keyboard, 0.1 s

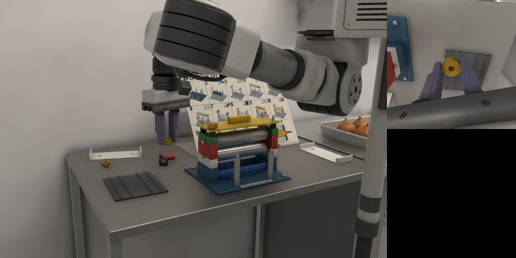R -63 245 859, 0 100 0, -71 -1 -70, 27. Base. Camera 400, 0 25 97, 100 0 0

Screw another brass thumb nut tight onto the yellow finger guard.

> d11 r8 w17 q11 x27
